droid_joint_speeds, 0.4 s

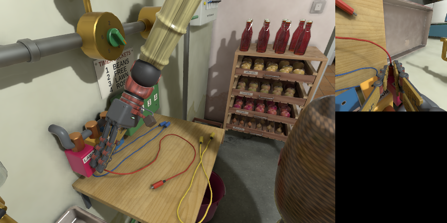R joints -17 25 50 74 78 36 -55, 620 347 88, 13 64 -76, -12 77 63, 13. Torso joints 280. Camera 263 543 464, 48 -71 -52, -84 -55 -3

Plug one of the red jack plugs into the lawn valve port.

[0.00, 0.02, -0.02, -0.01, -0.02, 0.00, 0.02, 0.81, 0.000]
